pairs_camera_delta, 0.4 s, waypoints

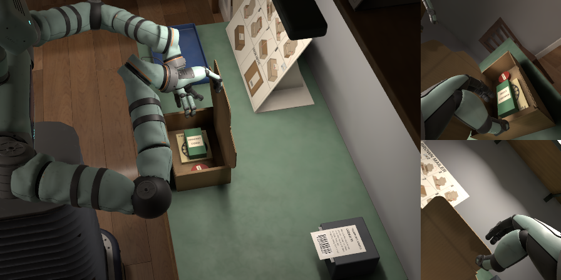R -6 -118 1428, 44 50 75, 85 -51 -16, 31, tips 12 17 104, 17 61 105, 4 61 105. L -76 -88 1676, 8 78 63, -49 -52 70, 46, tips 13 -9 105, 17 -67 105, 3 -69 105. Base. Camera 2095, -1 -66 -75

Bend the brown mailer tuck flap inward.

R: position x=+13 y=-40 z=+33 rotation rx=+1.6 ry=+6.5 rz=+2.5 grip=+1 thumb thumb_x=+0 thumb_y=+0 thumb_z=+0 index index_x=+0 index_y=+0 index_z=+0 middle middle_x=+0 middle_y=+1 middle_z=+0 | L: position x=-4 y=-16 z=+15 rotation rx=-0.7 ry=+11.0 rz=+9.5 grip=-12 thumb thumb_x=+0 thumb_y=-6 thumb_z=+0 index index_x=+0 index_y=+5 index_z=+0 middle middle_x=+0 middle_y=+7 middle_z=+0 | base forward=+0 left=+0 turn_left=+0.0
